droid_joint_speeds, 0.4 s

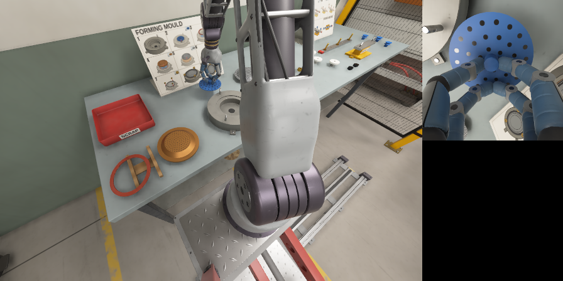R joints 22 35 93 1 51 -59, 852 -219 79, 1 0 -100, 80 61 1, 14, tips 18 -16 146, 18 14 146, -18 6 143, -18 -5 143. Torso joints 380. Base. Camera 284 151 490, 48 -31 -82, -54 -84 0

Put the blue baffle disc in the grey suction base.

[0.13, -0.41, 0.41, 0.00, 0.01, 0.35, 1.00, 0.000, -0.004, 0.002, 0.000, 0.006, 0.004, 0.000, 0.005, 0.003, 0.000, -0.007, 0.002, 0.000, 0.000, 0.000, 0.000]
